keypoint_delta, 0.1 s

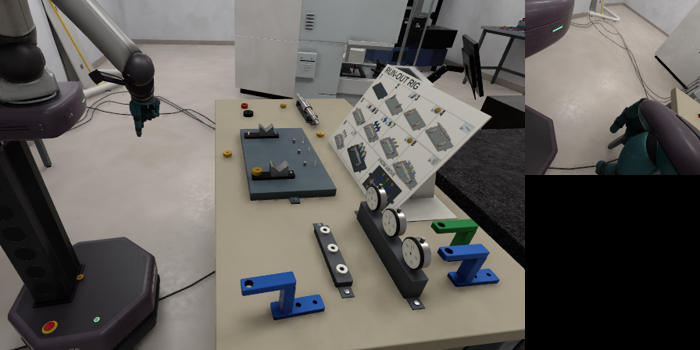R -361 397 849, -14 99 -3, -20 0 98, 28, tips 15 17 124, 15 76 126, 6 44 74, -10 40 66, -21 39 60. Base. Camera 1331, 2 55 84, 100 -4 0

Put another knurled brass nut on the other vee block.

R499529500501501500501501500t500500500m500500499r500500500l500500500
